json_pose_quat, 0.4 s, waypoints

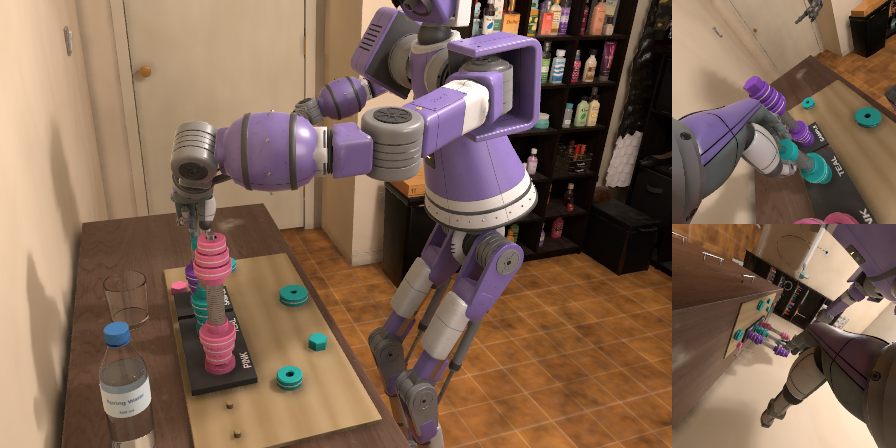R 329 -353 204, 94 30 -15, -30 95 0, 96, tips 15 -12 123, 21 106 124, 4 106 125, -13 107 122. L 581 194 214, 0 1 -100, -7 100 1, 31, tips 14 -22 125, 24 -68 126, 6 -69 126, -10 -43 56. Base. Camera 666 1133 677, -30 -85 -42, -95 32 3
{"right": {"position": [0.329, -0.353, 0.204], "rotation": [0.646, -0.114, 0.748, 0.100], "gripper": 0.096, "thumb": [0.015, -0.012, 0.123], "index": [0.021, 0.106, 0.124], "middle": [0.004, 0.106, 0.125], "ring": [-0.013, 0.107, 0.122]}, "left": {"position": [0.581, 0.194, 0.214], "rotation": [0.001, 0.034, -0.999, -0.003], "gripper": 0.031, "thumb": [0.014, -0.022, 0.125], "index": [0.024, -0.068, 0.126], "middle": [0.006, -0.069, 0.126], "ring": [-0.010, -0.043, 0.056]}, "base": [0.000, 0.000, 0.000]}

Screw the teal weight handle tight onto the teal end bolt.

{"right": {"position": [0.329, -0.352, 0.204]}, "left": {"position": [0.579, 0.194, 0.214], "rotation": [0.003, 0.390, -0.921, -0.001], "gripper": 0.044, "thumb": [0.015, -0.014, 0.124], "index": [0.023, -0.079, 0.125], "middle": [0.006, -0.077, 0.125], "ring": [-0.010, -0.041, 0.059]}}
